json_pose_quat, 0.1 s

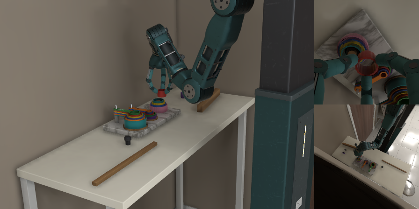R 450 -95 120, -1 1 -100, -49 87 1, 32, tips 0 -24 152, 21 12 152, -21 12 152. Base. Camera -588 1151 590, 62 -72 -31, -77 -64 -3
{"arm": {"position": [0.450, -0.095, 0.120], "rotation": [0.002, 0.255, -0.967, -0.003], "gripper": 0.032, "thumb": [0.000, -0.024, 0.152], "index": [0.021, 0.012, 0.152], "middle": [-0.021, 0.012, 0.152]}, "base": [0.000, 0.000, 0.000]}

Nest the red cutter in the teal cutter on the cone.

{"arm": {"position": [0.475, -0.106, 0.116], "rotation": [-0.002, 0.255, -0.967, 0.000], "gripper": 0.017, "thumb": [0.000, -0.017, 0.149], "index": [0.011, 0.007, 0.148], "middle": [-0.012, 0.007, 0.148]}}
